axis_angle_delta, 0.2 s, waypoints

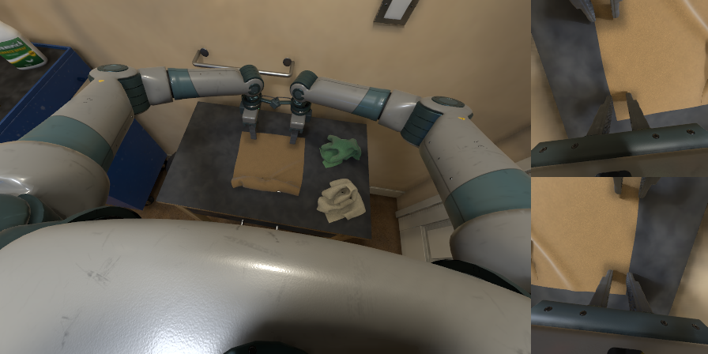R 622 -32 784, 0 0 -100, 100 -2 0, 30. L 621 135 784, 0 0 -100, -100 2 0, 30. Base. Camera 116 10 1470, 41 6 -91, 15 -99 0

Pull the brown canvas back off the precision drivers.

right position: 0.0 0.0 -0.5
left position: -0.2 0.0 -0.5
base: 0.0 0.0 0.0
